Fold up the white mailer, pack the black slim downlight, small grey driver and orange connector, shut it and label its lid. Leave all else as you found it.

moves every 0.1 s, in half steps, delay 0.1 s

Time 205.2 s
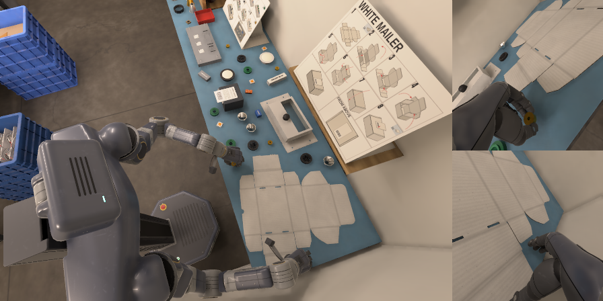C568 R562747227498598481589510545096t515488623i521606624m504606625r487607622l472604602e479735206 L504747334500600500400500503017t515472624i522440626m504439626r488446622l472445609e413722371

L487492595e456476522
L485498596e457480516
L486500594
L488502594
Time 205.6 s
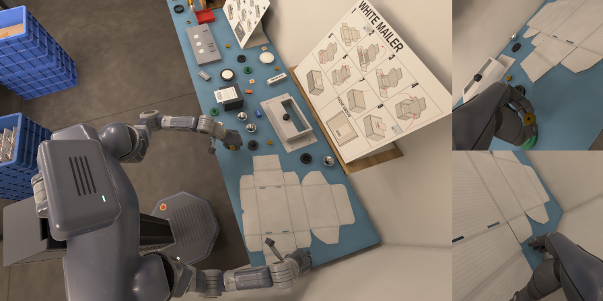C568 R562747227498598481589510545096t515488623i521606624m504606625r487607622l472604602e479735206 L502745355500600500400500503017t515472624i521440626m504439626r488446622l472445609e404717376

L489508592t501489497i500506498
L490520581t501488497i500507498m501505498
L491528563
L493528535
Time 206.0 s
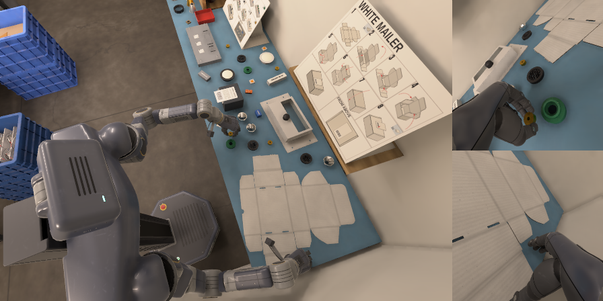C568 R562747227498598481589510545096t515488623i521606624m504606625r487607622l472604602e479735206 L500747374501600500400501503017t515472624i521440626m504439626r488446622l472445609e398715377

L497524510t500491498i499505499m500504499e496502498
L499516497t500497499i500502499m500501499
Lt500501500i500499500m500499500r500499500l500499500
Lt500502500i500498500m500498500r500497500l500497500
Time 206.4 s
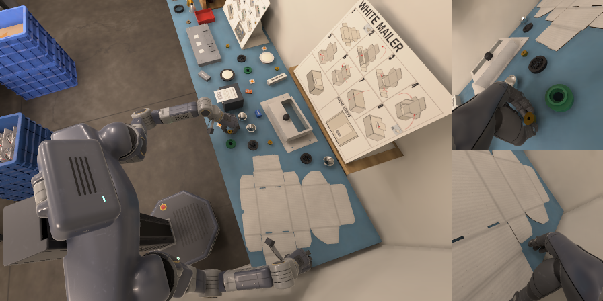C568 R562747227498598481589510545096t515488623i521606624m504606625r487607622l472604602e479735206 L499752379501600500400501503017t515472624i521440626m504439626r488446622l472445609e397715376

Lt500503500i500496500m500496500r500496500l500496500
Lt500504500i500495500m500495500r500495500l500495500
Lt500512500i500483500m500486500r500486500l500484500
Lt500513500i500482500l500485500
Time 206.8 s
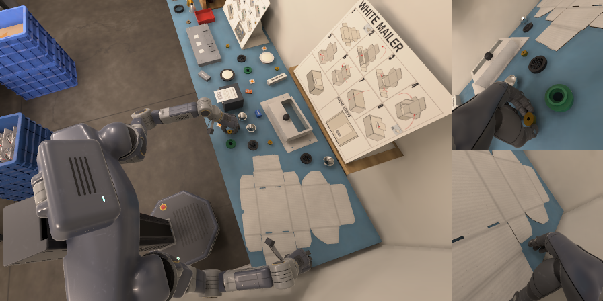C568 R562747227498598481589510545096t515488623i521606624m504606625r487607622l472604602e479735206 L499752379501600500400501503024t515475624i521437625m504436626r488442622l472441609e397715376

Lt500511499i499484499m500489499r500490500l501489500
Lt500501500i499491499m500494499r500492500l500493500
Lt500495501i500499500
Lt500494501i500505501m500502501
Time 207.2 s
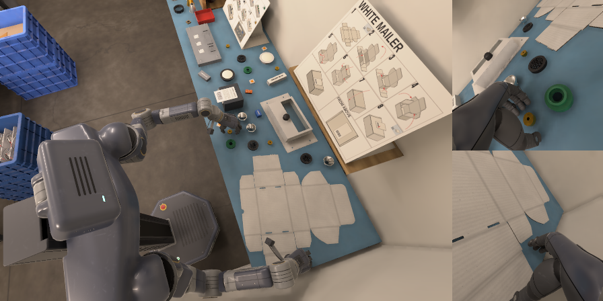C568 R562747227498598481589510545096t515488623i521606624m504606625r487607622l472604602e479735206 L499752379501600500400500503052t515487624i521418625m504422625r488428622l473425610e397716376

Lt500493500i500507501m500504501
Lt500494499
Lt500494499
L498496499t500495499i500502499
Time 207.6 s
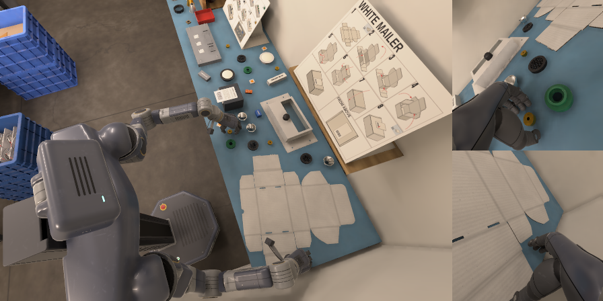C568 R562747227498598481589510545096t515488623i521606624m504606625r487607622l472604602e479735206 L499752379500600500400500503043t515482624i521424626m504424626r488425622l472422610e397715376

L497470501t500501501i500501500
L501446498t500507501i500496500m500496500r500496500l500496500
L518450483502504501500t500507500
L538470468504510502500t500504500i500497500m500498500l500498499
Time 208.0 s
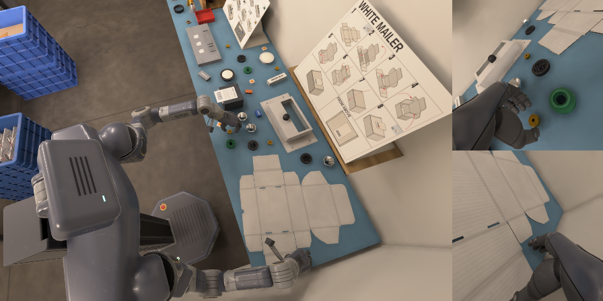C568 R562747227498598481589510545096t515488623i521606624m504606625r487607622l472604602e479735206 L499747379501600500400500503042t515481625i521424625m504424626r488424622l472421610e398713378

L549484460504514502500t500505500i500496500m500496500r500496500l500496499
L549490460504512500500t500503500
L547494459504512500500t500505500i500494500m500494500r500494500l500494500e555480511
L547496459506514501500i500497500m500497500r500497500l500497500
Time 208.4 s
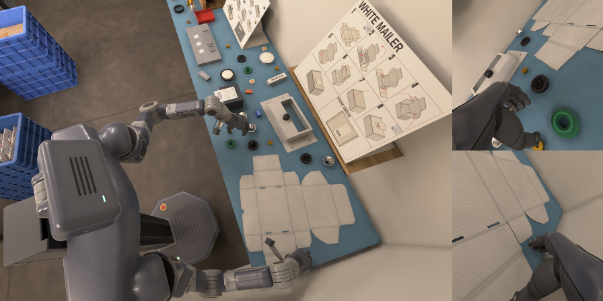C568 R562747227498598481589511545096t515488623i521606624m504606625r487607622l472604602e479735206 L510742370499600503401499512054t515488625i521418625m504418626r488418622l472415609e412708383

L547498459506514501500t500506500i500495500m500495500r500495500l501496500
L549500460504512500500t500504500i500497500m500497500
L547500459504512500500t500506500i500494500m500494500r500494500
L545498458504512500500l500498499
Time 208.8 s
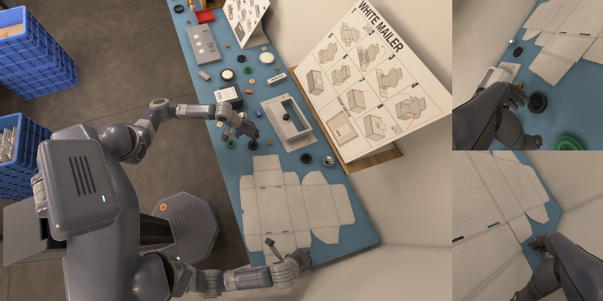C568 R562747227498598481589510545096t515488623i521606624m504606625r487607622l472604602e479735206 L520742363498600507402497521065t514493625i521413626m504413626r488413622l473410609e421706383

L546496457504514500500t501506500i500495500m500494500r500495500l500495498
L546496457504514500500i500496500r500496500e558478493
L544496456504512500500t500505500i500495500m500495500r500495500l500495498
L544496456504512500500t500505500i500495500m500495500r500495500l500496498
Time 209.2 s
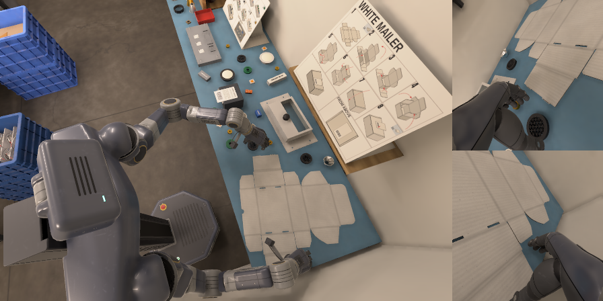C568 R562747227498598481589510545096t515488623i521606624m504606625r487607622l472604602e479735206 L530742354498599510405495531077t515499625i521407626m504407626r488407622l473406607e434702381

L543496455504514500500t500505500i500495500m500495500r500495500l499496498
L542496456504512500500t500505500i500496500m500495500r500495500l499496498
L545500458504512500500t500504500i500496500m500496500r500496500l500496499
L548504462504512500500t500504499i500496499m500495499r500495500l500496498
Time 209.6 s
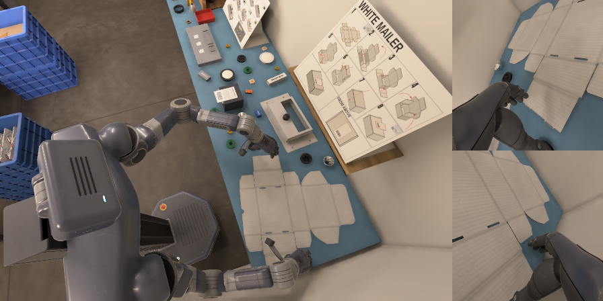C568 R562747227498598481589510545096t515488623i521606624m504606625r487607622l472604602e479735206 L540741344498599514408493539090t515506625i521401626m504401626r488400622l472401605e446699377

L548512467504512500500t500503499i500497499r500496500
L545518472504512500500t500504499i500497499m500496500r500496500l500497498
L538520480504510502500e540488467
L531516485502508501500e533490472
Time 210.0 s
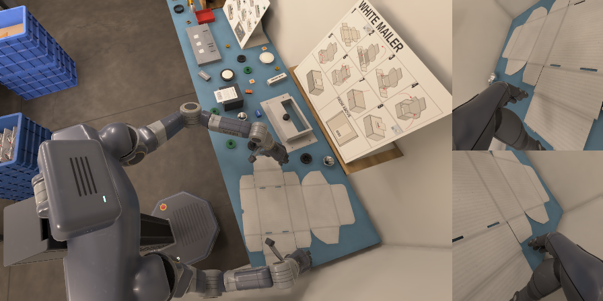C568 R562747227498598481589510545096t515488623i521606624m504606625r487607622l472604602e479735206 L551744337499598518413490548096t515511623i521399626m504395625r487395622l473400604e458697369

L516510491e516496483
L504502497
L497498501501500498500
hold
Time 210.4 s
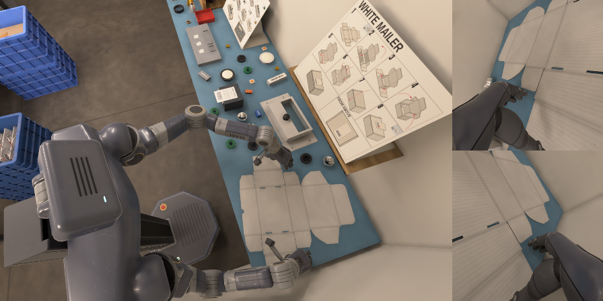C568 R562747227498598481589510545096t515488623i521606624m504606625r487607622l472604602e479735206 L556747334499598518414489551096t515512623i521394624m504394625r487393622l473399604e462695366

R497500501 L497500501
R497508501 L497510501
R495518502 L495520502
R494522503 L493524501
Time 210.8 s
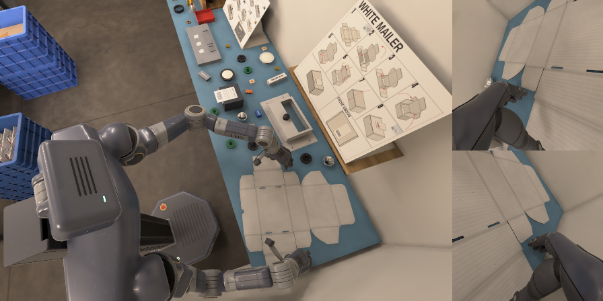C568 R562748227498598481589510545096t515488623i521606624m504606625r487607622l472604602e478735207 L556747335499598519414490551096t515512623i521394624m504394625r487393622l473399604e462695366

R494520503 L493520501
R495510502 L488512501500498500500
R492502502500498500500 L482502499
R490502501500496500500 L478502499500496500500
